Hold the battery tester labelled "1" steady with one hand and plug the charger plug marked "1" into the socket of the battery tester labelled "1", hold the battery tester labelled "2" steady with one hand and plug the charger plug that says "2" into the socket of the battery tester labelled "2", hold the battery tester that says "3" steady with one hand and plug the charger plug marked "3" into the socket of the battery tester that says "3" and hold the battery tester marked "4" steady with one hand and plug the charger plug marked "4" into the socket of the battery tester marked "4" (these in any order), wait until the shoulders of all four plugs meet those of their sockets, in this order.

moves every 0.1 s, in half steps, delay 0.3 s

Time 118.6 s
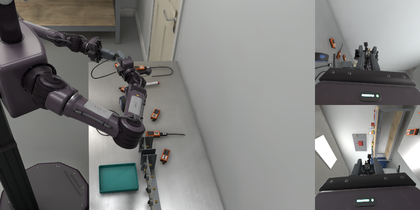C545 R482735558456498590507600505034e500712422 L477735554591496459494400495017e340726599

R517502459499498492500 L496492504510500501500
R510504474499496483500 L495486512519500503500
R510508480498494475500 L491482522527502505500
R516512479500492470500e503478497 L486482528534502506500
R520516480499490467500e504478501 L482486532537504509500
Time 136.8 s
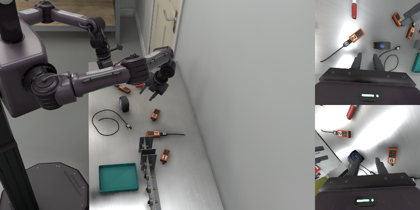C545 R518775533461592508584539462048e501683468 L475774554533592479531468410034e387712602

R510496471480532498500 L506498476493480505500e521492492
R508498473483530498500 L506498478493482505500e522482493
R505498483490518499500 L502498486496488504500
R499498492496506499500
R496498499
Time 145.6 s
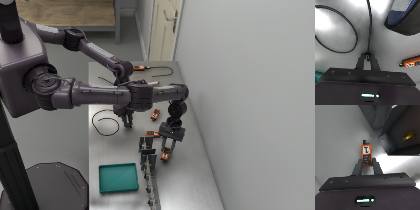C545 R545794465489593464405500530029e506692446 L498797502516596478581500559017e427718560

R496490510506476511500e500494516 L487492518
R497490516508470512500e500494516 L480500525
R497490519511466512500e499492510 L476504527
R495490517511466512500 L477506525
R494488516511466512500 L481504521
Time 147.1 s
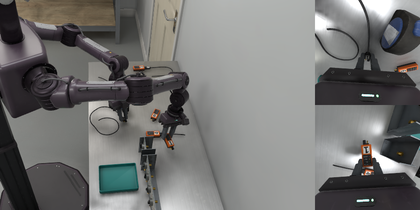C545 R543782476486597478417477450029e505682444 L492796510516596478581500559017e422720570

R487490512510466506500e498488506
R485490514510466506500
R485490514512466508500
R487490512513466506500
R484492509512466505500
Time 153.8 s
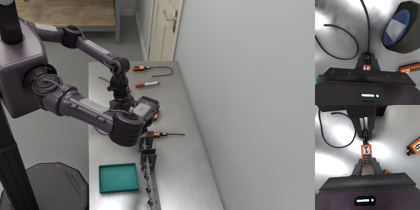C545 R506797492479593531581499559029e497693411 L493798508515596477581501559017e424720567

hold
R491498508
hold
L502498491497498497500
R489498509503498503500 L503500487497494497500
R488498511506498502500 L506500484496490496500
R487496512 L506500484496492496500
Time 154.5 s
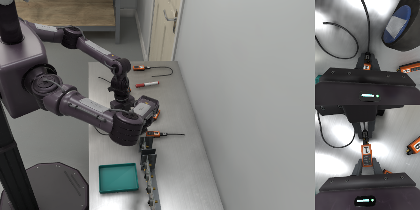C545 R506797492479593530581499558029e497693411 L494798508514597478581501559017e424720565

R485496514 L506500484
R485496514504496504500 L509500484497504497500
L509500484496514496500
L509500484496514496500
L508498485496508496500
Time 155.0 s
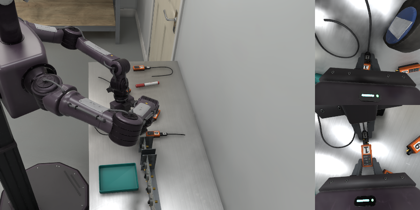C545 R506797492480593530581499558029e497693411 L494798507516596479578501563017e424721565

R484496515 L506498484497498497500
R484496515506498502500 L506498484497490497500
L507498483496492496500
R483496517507498504500 L509500481494496495500
hold
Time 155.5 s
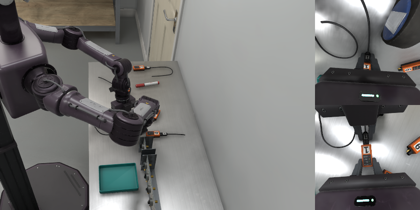C545 R506797492479593530581499559029e497693411 L495798507514597478582502558017e425720564

R481496518 L509498481
hold
hold
hold
R488496511 L505496486
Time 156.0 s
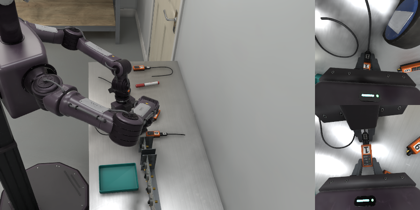C545 R506798492479593531581499558029e497694411 L495798506515596478580501560018e425720564

R492496506503498503500 L503496487497500497500
R493496502501498501500 L501496493
R497496500500500500500 L499496499499502499500e503490500
R499498499 L496496502
R500498497 L495496503
R498500496499500499500
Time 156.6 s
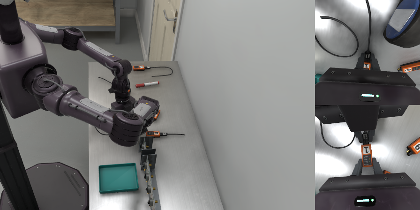C545 R506797492479593531581499559029e497694411 L495798506515596478580501560017e425720564

hold
R499498499 L496498502
R497498500500500500500
L497498500
hold
L497498500
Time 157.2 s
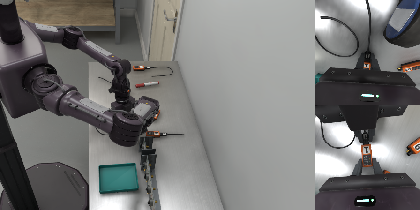C545 R506797492479593531581499559029e497693411 L495798506515596477580501559017e425719564

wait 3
R495498503 L500498497499500499500
R491498508503498500500 L502498491499498499500
R488498511 L505498488497494497500
R487496512504496504500 L506496484497494497500
R485496514 L508496485496502496500
R484496515 L509496484496508496500
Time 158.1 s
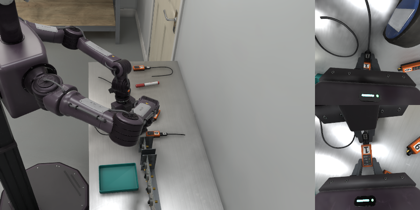C545 R506797492479593531581499558029e497693411 L495798506515596478580501560017e425719564

R484496515506498502500 L509496484494504495500
R484496515 L507496483494496495500
hold
hold
hold
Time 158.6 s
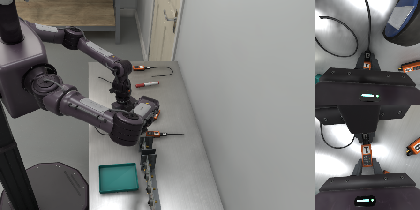C545 R506798492479593531581499559029e497694411 L496798505515596478581501559017e426719563

R488496511 L504496490
R491496508503498503500 L501496493497500497500
R492496503501500501500 L498496496
R494496500 L497496497
L499496499499500499500
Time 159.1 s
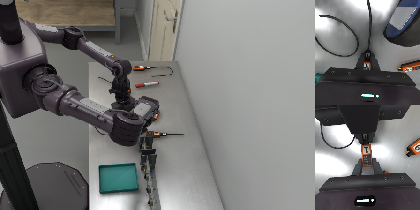C545 R506797492479593531581499559029e497694411 L496798505515596477580501560017e426719563

hold
hold
R496498502500500500515 L499498499499500499517
hold
hold
hold
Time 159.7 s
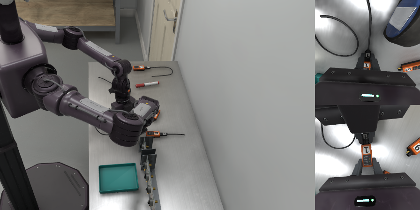C545 R505797492478593531581499559029e497694411 L496798505515596477580501560017e425719564

hold
hold
R499496499 L496496502
R502484494 L493482505
R505466488 L491464510
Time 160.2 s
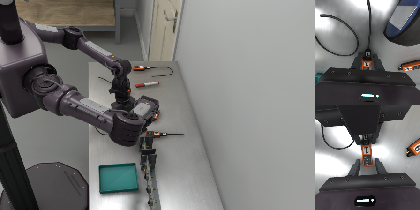C545 R505797493478593531581499559044e497694411 L496798505516596476580501560034e425720564

R509448484 L488446513
R510438480 L487436515e501466520
R509438484 L488438513e507448519
R505442488 L491442508e508442515
R500432497 L496432502e509434508
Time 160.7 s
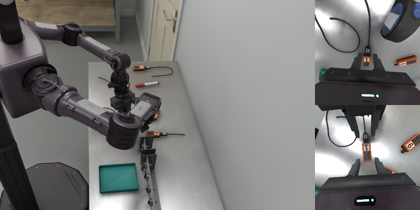C545 R507789490478592531581499559044e495692407 L494789507516596476580501560034e425717567

R496420504 L499420499e513416501
R493428505 L499426499e510422498
R495444503e500490503 L497444497e507442493
R495468503 L499468499
R496490502
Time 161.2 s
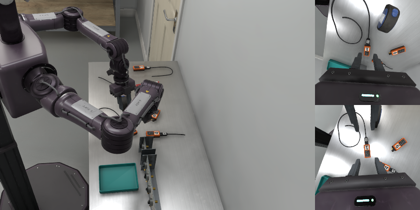C545 R508770488478592532581499559044e491689401 L494770508516596477580501560034e426699572

hold
hold
hold
hold
L494498500
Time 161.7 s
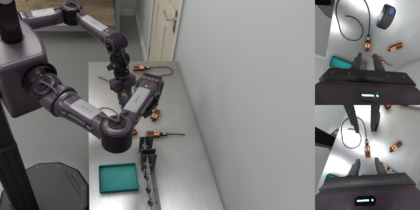C545 R508764489478592531581499559044e491688401 L494765508516596476580502560034e426692572

hold
hold
hold
hold
hold
hold
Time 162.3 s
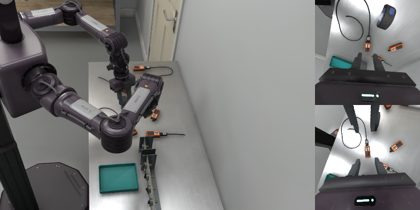C545 R508764489478592531581499559044e491688401 L494765508516596476580501560034e426692572

hold
hold
hold
hold
hold
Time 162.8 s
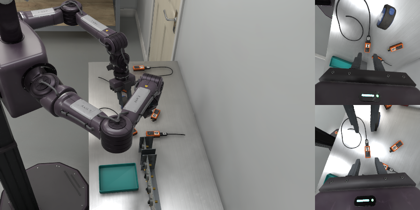C545 R508764489478592531581499559044e491688401 L494765508516596476580501560034e426692572

hold
hold
hold
hold
hold
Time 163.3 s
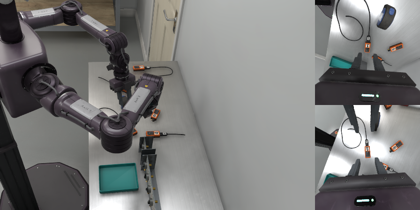C545 R508764489478592531581499559044e491688401 L494765508516596476580501560034e426692572

hold
hold
hold
hold
hold
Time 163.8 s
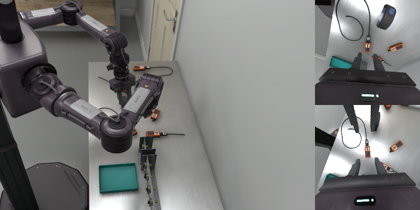C545 R508764489478592531581499559044e491688401 L494765508516596476580501560034e426692572

done
